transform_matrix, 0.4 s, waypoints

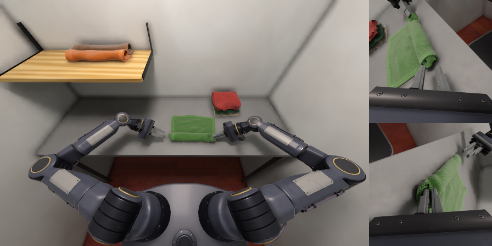R 435 -181 838, 0 83 -56, 38 51 77, 5. L 440 133 857, 0 -80 -60, -77 38 -51, 21. Base. Head 0 52. Camera 48 0 1468, 61 0 -79, 0 -100 0
right matrix: -0.925 0.380 0.001 0.435 0.212 0.515 0.831 -0.181 0.316 0.768 -0.557 0.838; gripper: 0.005
left matrix: -0.638 -0.770 0.001 0.440 -0.464 0.383 -0.799 0.133 0.615 -0.510 -0.602 0.857; gripper: 0.021
base: 0.000 0.000 0.000
head: 0.000 0.908

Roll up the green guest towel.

right matrix: -0.925 0.380 0.001 0.435 0.212 0.515 0.831 -0.181 0.315 0.769 -0.557 0.838; gripper: 0.000
left matrix: -0.929 -0.369 -0.001 0.443 -0.216 0.547 -0.809 0.118 0.299 -0.751 -0.588 0.856; gripper: 0.024
head: 0.002 0.906
